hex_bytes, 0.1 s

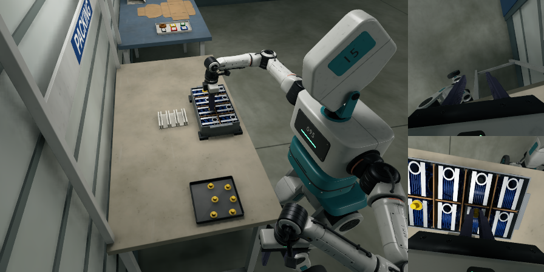R 28 945 1192, 0 100 0, 20 0 -98, 14. L 213 893 352, 0 100 0, -100 0 -3, 60. Base. Camera 1038, -1 70 72, 100 1 0

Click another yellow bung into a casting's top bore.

800800800800800800CF180080080080080080088B800800800
